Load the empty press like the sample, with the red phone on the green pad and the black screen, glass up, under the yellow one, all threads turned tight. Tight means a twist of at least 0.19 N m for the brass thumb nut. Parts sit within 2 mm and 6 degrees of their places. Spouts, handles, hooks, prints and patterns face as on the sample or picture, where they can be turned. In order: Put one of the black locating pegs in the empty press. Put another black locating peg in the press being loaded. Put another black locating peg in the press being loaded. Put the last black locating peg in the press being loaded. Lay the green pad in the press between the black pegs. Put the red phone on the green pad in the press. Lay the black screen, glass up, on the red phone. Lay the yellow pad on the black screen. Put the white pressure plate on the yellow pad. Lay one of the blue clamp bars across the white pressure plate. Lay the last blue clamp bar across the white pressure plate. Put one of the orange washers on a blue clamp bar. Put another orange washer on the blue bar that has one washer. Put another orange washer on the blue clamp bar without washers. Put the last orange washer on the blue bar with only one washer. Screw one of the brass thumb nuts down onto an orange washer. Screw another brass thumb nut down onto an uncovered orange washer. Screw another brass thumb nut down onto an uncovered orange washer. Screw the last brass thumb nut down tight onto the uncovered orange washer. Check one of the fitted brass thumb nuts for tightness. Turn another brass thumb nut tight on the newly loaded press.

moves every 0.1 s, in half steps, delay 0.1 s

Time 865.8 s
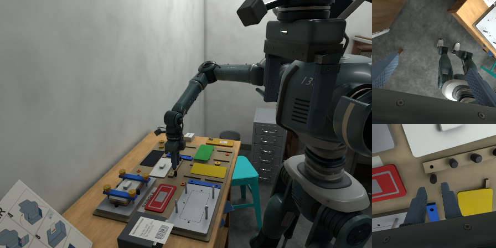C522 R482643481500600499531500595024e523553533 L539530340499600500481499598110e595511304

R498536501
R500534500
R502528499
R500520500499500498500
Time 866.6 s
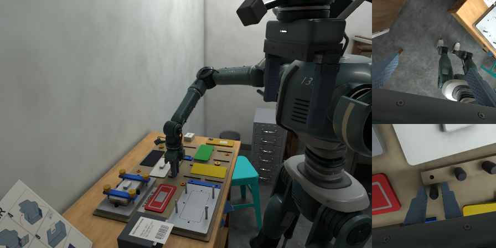C522 R482653481501600499531501595024e521558530 L539530340499600500481499598110e595511304

R500500500500500500476
hold
hold
hold
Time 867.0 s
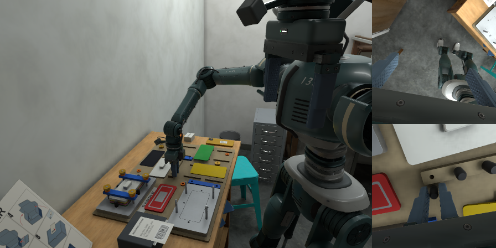C522 R482653481501600499531501595013e521558530 L539530340499600500481499598110e595511304

R500496500
R501480497
R501462490
R505452468
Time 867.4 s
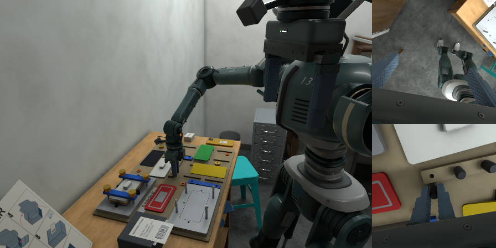C522 R482652481501600499531500595012e521557531 L539530340499600500481499598110e595511304

R511450443
R516452419e474480466
R521456408e467478454
R523464399
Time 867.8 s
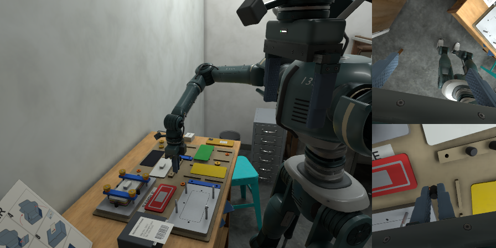C522 R484641469501600499531501595012e519553527 L539530340499600500481499598110e595511304

R524472397
R523486395
R522504400
R518524418
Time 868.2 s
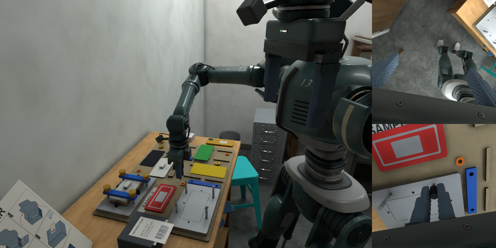C522 R489635447501600500531500595012e511551513 L539530340499600500481500598110e595511304

R513538442
R507542468
R504538486
R501522497
